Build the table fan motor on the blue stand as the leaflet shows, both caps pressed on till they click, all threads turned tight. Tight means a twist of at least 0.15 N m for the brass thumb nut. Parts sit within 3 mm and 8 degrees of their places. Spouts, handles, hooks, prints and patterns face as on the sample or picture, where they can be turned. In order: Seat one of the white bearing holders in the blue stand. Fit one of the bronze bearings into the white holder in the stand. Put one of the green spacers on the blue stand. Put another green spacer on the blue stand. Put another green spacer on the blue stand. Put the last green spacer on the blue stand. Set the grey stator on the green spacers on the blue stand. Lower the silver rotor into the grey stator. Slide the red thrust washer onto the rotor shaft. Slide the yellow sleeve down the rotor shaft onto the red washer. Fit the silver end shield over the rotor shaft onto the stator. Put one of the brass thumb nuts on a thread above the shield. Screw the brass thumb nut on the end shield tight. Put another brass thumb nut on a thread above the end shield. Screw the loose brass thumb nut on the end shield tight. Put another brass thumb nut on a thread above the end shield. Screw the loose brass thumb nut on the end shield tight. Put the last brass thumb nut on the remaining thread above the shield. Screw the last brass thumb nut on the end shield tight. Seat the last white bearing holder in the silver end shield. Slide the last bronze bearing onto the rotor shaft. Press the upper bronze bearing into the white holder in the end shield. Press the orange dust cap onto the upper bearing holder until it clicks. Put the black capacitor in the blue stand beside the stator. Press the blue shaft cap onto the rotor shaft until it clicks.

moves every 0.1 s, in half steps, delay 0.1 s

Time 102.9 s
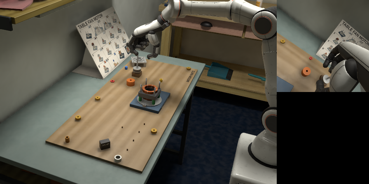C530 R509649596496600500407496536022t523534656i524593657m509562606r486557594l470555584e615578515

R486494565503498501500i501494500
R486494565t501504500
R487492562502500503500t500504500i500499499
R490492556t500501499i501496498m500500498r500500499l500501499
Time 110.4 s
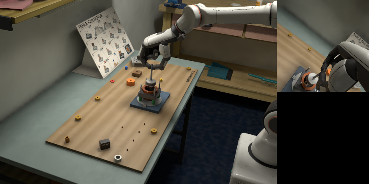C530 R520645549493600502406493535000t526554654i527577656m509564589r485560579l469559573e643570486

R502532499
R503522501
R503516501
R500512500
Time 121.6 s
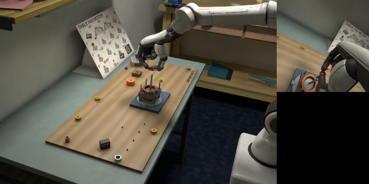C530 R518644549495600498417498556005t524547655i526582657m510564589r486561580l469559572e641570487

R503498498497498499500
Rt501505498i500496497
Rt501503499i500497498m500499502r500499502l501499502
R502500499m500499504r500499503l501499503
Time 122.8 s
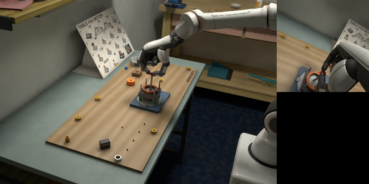C530 R519650548492599492415497553004t525547655i526582656m509563595r486559585l469557577e642570487

hold
Rt500503500
R502504499l501500500
R502490499m500500501r500500501l501500501
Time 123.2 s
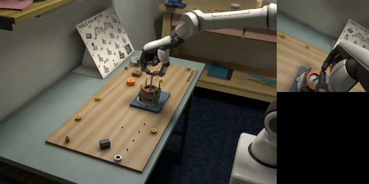C530 R519651548492599492415497553004t525548654i526582657m509563593r486560583l469558575e642570487

R500474500
R500460500
R502462499t500504499i500495498m500500499r499500499l500500499
R502476499t500502499i500496498
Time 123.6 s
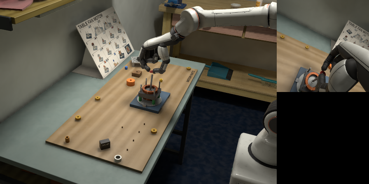C530 R519646548492599492415498553003t525548654i526582657m509563594r486560584l469558576e643570487

Rt500502500i500497499m501500500l501500500
Rm500500502r500499501l501499501
Rr500499502l501499502
R501500502i501497498m500500502
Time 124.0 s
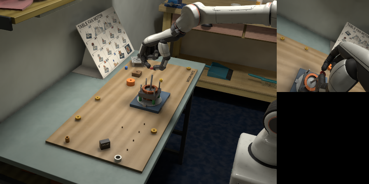C530 R519643548492599492415498553003t525548655i526582657m509562594r485559584l469558576e643570486

R501506502504500502500
R501510502508500504500
R502514499511500505500
R502516499512502504500
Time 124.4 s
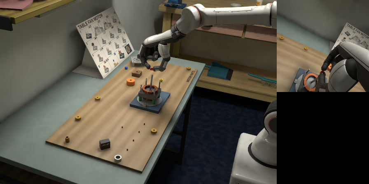C530 R519645548491599494415495553004t525547655i526582657m509562595r486559585l469557577e644570486

R503516501512502504500
R501516502513500505500
R500516500511500505500
R502514499508500504500
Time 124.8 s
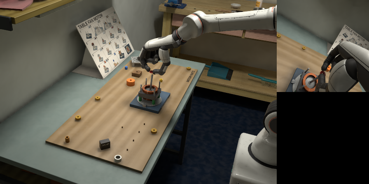C530 R519648549488599504416487552004t525547655i526582657m509562595r486559585l469557577e647570484

R503512501
R503512501
Rt500502499i500496498
R500510500t500502500m500500499r500500499l501501499
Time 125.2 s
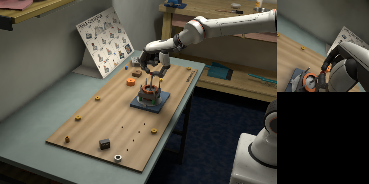C530 R519650549485599507416484552003t525548654i526582657m509562595r486559585l469557577e648570484

Ri501494498m500500498r500501498
Rt500503500i501494497m500501497r500501497l500501498
R503506501i501493497m500501496r500501497l500501497
R503492501r500501497
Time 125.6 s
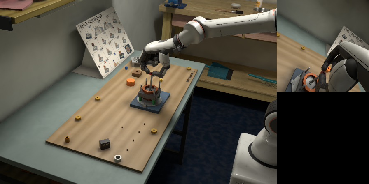C530 R519651549485599507416484552003t525549654i526582657m509563593r486560583l469558576e648570484

R503476501m500501497r500501497l500501498
R501464502t500504499
R500462500
R502478499
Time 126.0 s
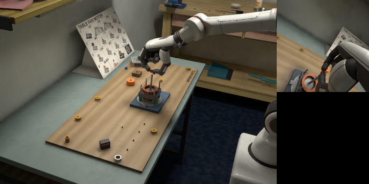C530 R519646549486599507416484552004t525548655i526581657m509564589r486561580l469559573e648571484

R502492499
Ri501495497
hold
R500502500
R502514499499500498500
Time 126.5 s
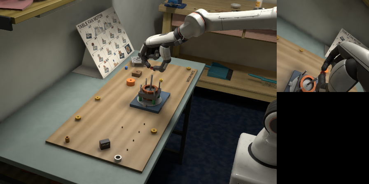C530 R519644549486599507416484552004t525548655i526582657m509564589r486561580l469559573e649571483

R501526497498500497500
R501530497498500497500
R502528496498502497500
R502522496
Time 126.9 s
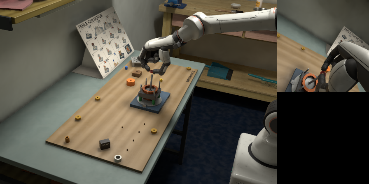C530 R519648548488599506416486552004t525548655i526582657m509564589r486561580l469559573e647570484

R502516499
hold
Ri501493497
Ri501493496
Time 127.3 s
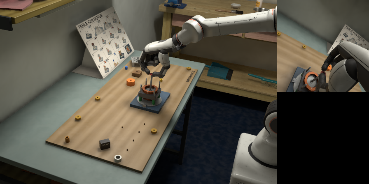C530 R519651548488599506416487553003t525549653i526582657m509564589r486561580l469559573e647570485

hold
R500504500
R500492500
R502476499
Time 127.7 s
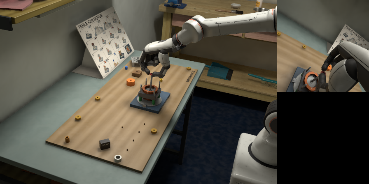C530 R519651548488599505416487553003t525549653i526582657m509564589r486561580l469559573e647570485

R503462501
R501460502t500503499i501494497
R500476500t500502499i501496498m500499501
Ri500497499m500499503r500499502l501499502
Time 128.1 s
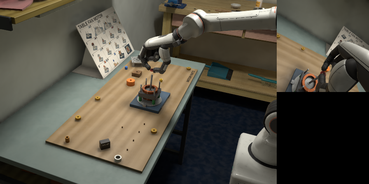C530 R519645548488599506416487553004t524548655i526581656m509564589r486561580l469559573e648571484

Rm500499505r500499504l501499503
Rr500499504l501498504
R501502502m500499503r500499503
R501512502503500501500
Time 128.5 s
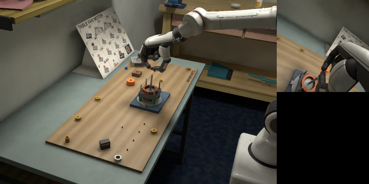C530 R519644548489599506416487553004t524547655i526581657m509563594r486560583l469558575e648570484

R501526502506500501500
R500532500507500500500
R500528500
R501520502503500501500
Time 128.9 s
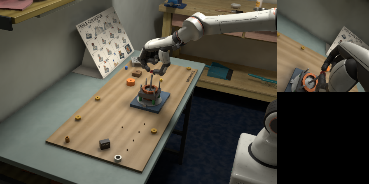C530 R519648548488599509416486552003t524547655i526581657m509562595r486559585l469557577e648570484

R501514502
Rt500502500i501496498m500500501l501500501
Rl501500500
Rt500502501i501495497m500501499r500501499l501501499
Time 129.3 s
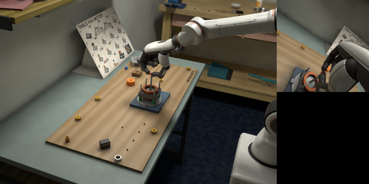C530 R519651548488599510416484552002t524549653i526582657m509562595r486559585l469557577e647570484

Rm500501497r500501497l500501498
Rt501503500i501494496m500501496l500501497
R503490501m500501496r499501496l500501497
R503474501
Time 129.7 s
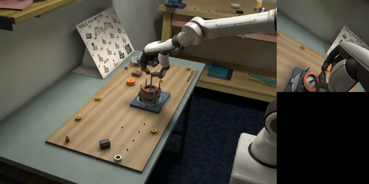C530 R519651548488599510416484552003t524548654i526582657m510563593r486560583l469558575e647570484

R500464500t500504499m500501498r499501498
R500464500t500504499i501495497l500501499
R500476500t500502499i501496498m499500500l501500500
Ri500497499m500499503r500499502l501499502
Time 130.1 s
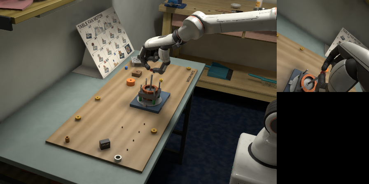C530 R519644548488599510416485552004t525548655i526581656m510564590r485561580l469559573e649571484

Rm500498504r500499503l501498503
Rm500499505r500499504l501499503
R503502501t499502500l501499502
R503514498
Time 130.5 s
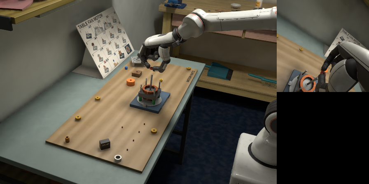C530 R519644548488599510416485552003t525548654i526582657m509562594r485559584l469558576e648571484

R504526495
R502528496
R502522499
R502512499
